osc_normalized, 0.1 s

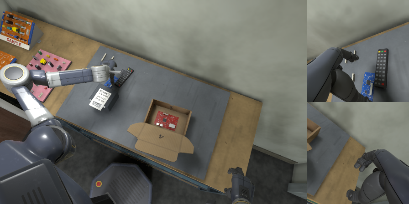R 483 -288 1133, 12 6 -99, 90 42 14, 52, tips 15 13 125, 24 80 125, 7 80 125, -10 41 66, -22 39 60. L 463 469 1004, 1 2 -100, -66 -75 -2, 96, tips 15 12 123, 23 -102 125, 6 -106 125, -10 -40 73, -21 -37 75. Base. Camera 260 -92 1949, 25 28 -93, 75 -66 0

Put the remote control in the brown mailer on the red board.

[0.000, 0.000, 0.000, 0.000, 0.000, 0.000, -0.08, 0.000, 0.000, 0.000, 0.000, 0.000, 0.000, 0.000, 0.000, 0.000, 0.000, 0.000, 0.000, 0.000, 0.000, 0.000, 0.000, 0.000, 0.000, 0.000, 0.000, 0.000, -1.00, 0.000, 0.000, 0.000, 0.000, 0.000, 0.000, 0.000, 0.000, 0.000, 0.000, 0.000, 0.000, -0.002, -0.004, -0.011, 0.000, 0.000, 0.000]
